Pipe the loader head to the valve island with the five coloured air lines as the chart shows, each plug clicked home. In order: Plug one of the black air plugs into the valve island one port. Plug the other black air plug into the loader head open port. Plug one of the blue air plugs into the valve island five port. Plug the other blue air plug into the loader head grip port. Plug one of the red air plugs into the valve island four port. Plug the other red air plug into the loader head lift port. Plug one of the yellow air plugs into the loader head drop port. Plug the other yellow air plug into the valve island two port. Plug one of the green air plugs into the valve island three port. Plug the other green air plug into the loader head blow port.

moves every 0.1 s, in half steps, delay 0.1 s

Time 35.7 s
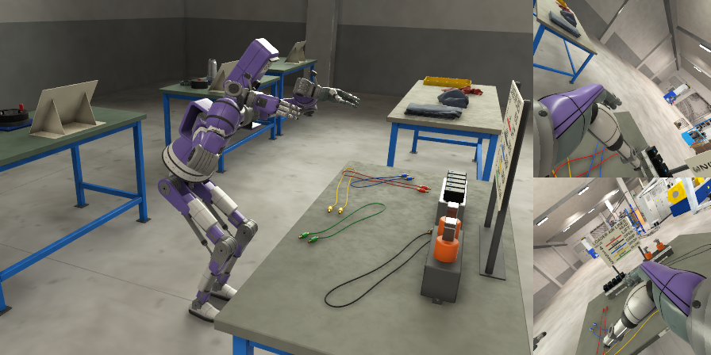C520 R523593697578536551555498417096t515488623i521606624m504606625r487607622e445633650 L591598767567524430430490429096t515512623i521394624m504394625r487393622e551620846

hold
R500496500 L500496500e502506493
R498484501e489478499 L498484501e506520479
R498470501e482462500 L497470500e507522468
R497458500e480450501 L498456501499500498500e505514462
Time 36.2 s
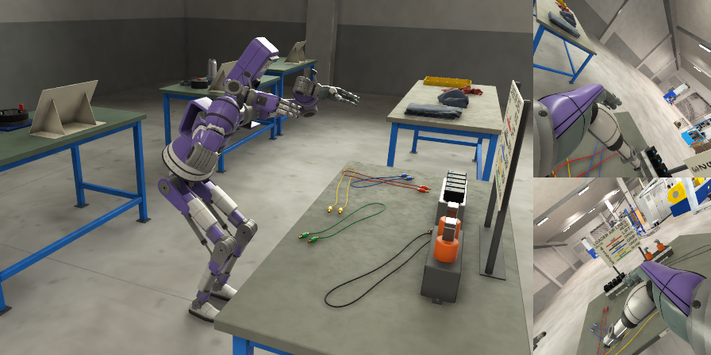C520 R522590697578536551556498417096t515488623i521606624m504606625r487607622e444629650 L591594767567524430430490429096t515512623i521394624m504394625r487393622e552623842

R499448498e488446502 L500448500e504506458
R500444500499500498500e496444501 L500444500e503498453
R501450502e497452503 L500450500e501492460
R500458500e494458502 L500458500e497488471
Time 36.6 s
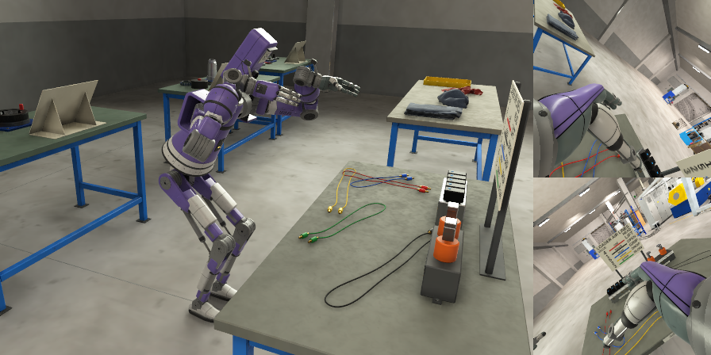C520 R522578697578536551556497417096t515488623i521606624m504606625r487607622e442617651 L591583767567524430430490430096t515512623i521394624m504394625r487393622e552623833

R500456500e494456502 L500458500e497484471
R500460500e494460502 L500462500e495486473
R498460501e494460502 L502460499e494486471
R500460500e493458504 L502458499e491484468
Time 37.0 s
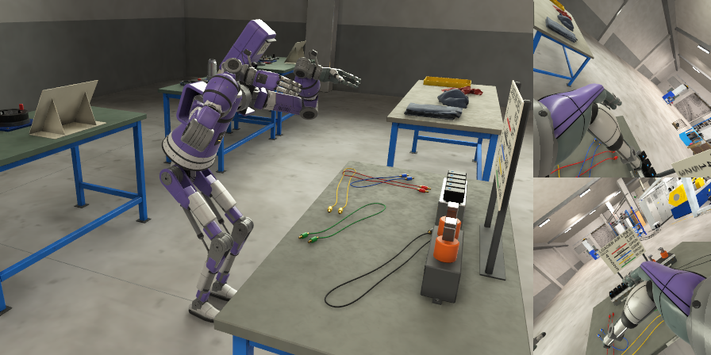C520 R522569697578536551556497417096t515488623i521606624m504606625r487607622e441608651 L591574767567524430430490429096t515512623i521394624m504394625r487393622e552619827

R500456500e493454504 L500456500e492484462
R500460500e493458504 L500460500e489488459
R502468499e490462503 L502468499e485494458
R503478497501500502500e483468504 L502480499e479502460
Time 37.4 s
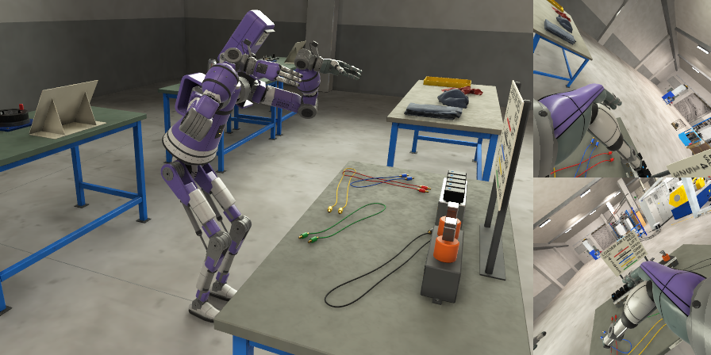C520 R522561697578536551556497417096t515488623i521606624m504606625r487607622e439599652 L591565767567524430430490429096t515512623i521394624m504394625r487393622e549617819

Re487482503 L503492497e480514457
R502500499 L502502499e487514469
L502504499501498502500
hold
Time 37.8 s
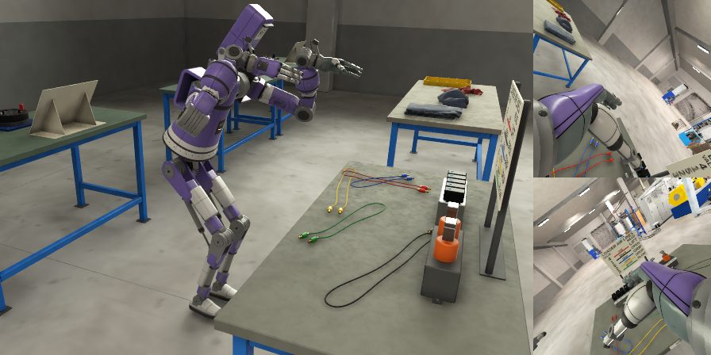C520 R523560697578536551556498417096t515488623i521606624m504606625r487607622e438597652 L591565767567524430430490429096t515512623i521394624m504394625r487393622e547619813

hold
hold
B504499502
B512496506
B522493511
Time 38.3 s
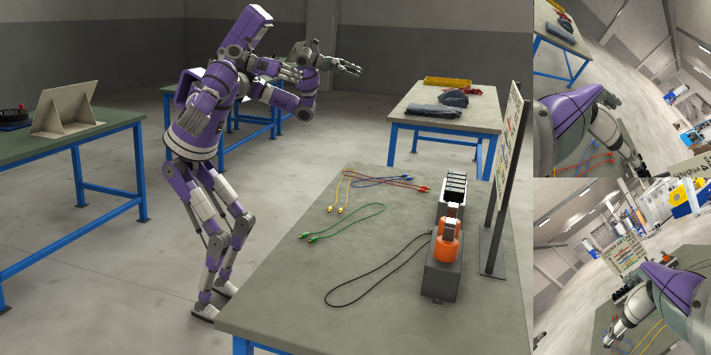C520 R523560697578536552556498417096t515488623i521606624m504606625r487607622e440597651 L592564767568524431431490429096t515512623i521394624m504394625r487393622e548619812

B531491516
B540489521
L502500499 B548486525
B554484528
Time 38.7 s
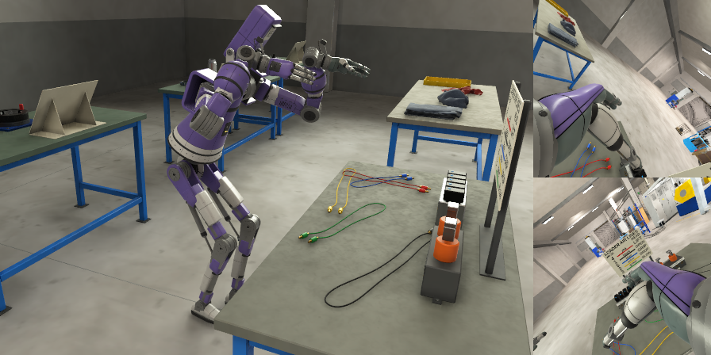C520 R539560692575536555560498420096t515488623i521606624m504606625r487607622e461597640 L604565765571524434435490425096t515512623i521394624m504394625r487393622e559619808

B560483531
B564483533
B565483533
B565482534
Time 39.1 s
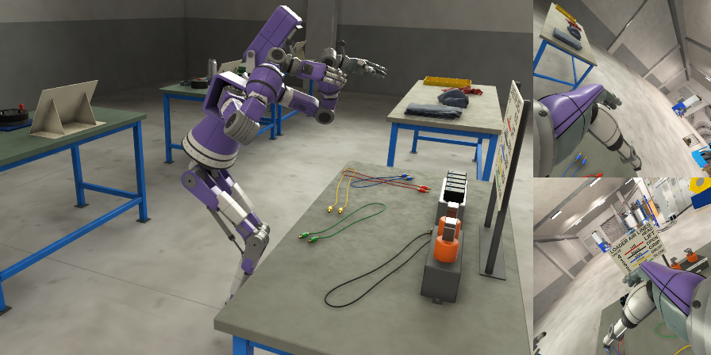C520 R569560683569536562567498426096t515488623i521606624m504606625r487607622e496597625 L625565763577524441442490419096t515512623i521394624m504394625r487393622e577619801

B563482533
B562483533
B559484531
B553485527
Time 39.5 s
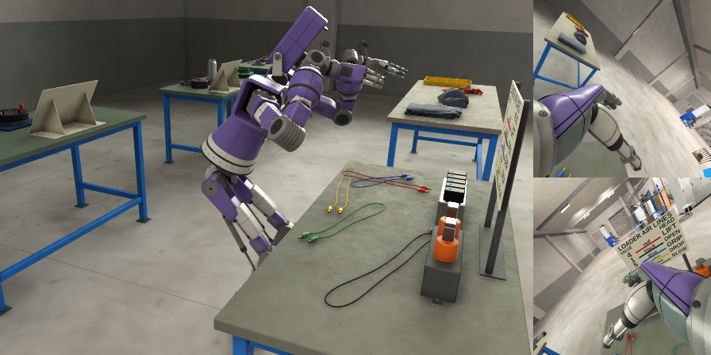C520 R599560679563536569575498433096t515488623i521606624m504606625r487607622e533597613 L648564763583524449450490414096t515512623i521394624m504394625r487393622e596619797

B545487523
B538489520
B529492516
B519494510
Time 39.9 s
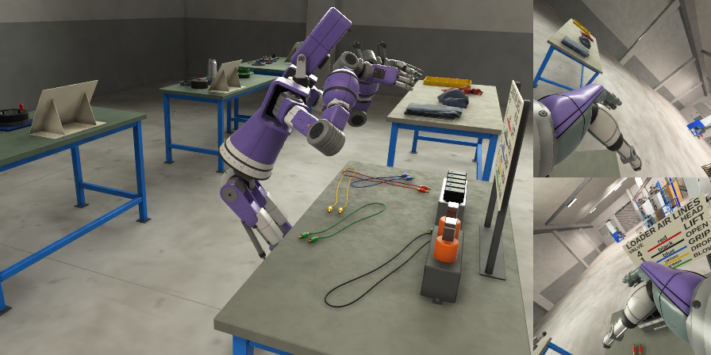C520 R621560677558536573579498439096t515488623i521606624m504606625r487607622e556597608 L664565765586525455456490411096t515512623i521394624m504394625r487393622e608619795

B510497505
hold
hold
hold
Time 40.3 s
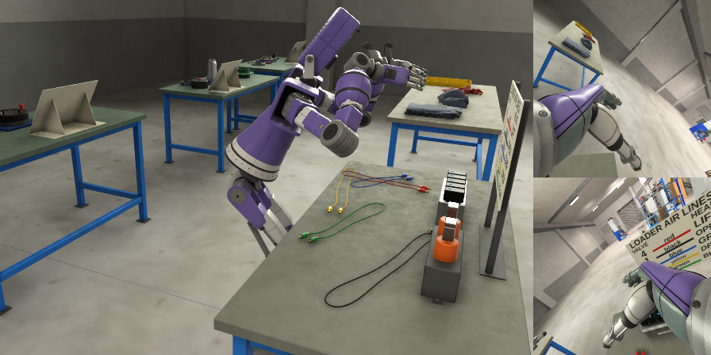C520 R625560677557536574580498440096t515488623i521606624m504606625r487607622e559597607 L667565766587524456458490410096t515512623i521394624m504394625r487393622e610619795

hold
hold
hold
hold
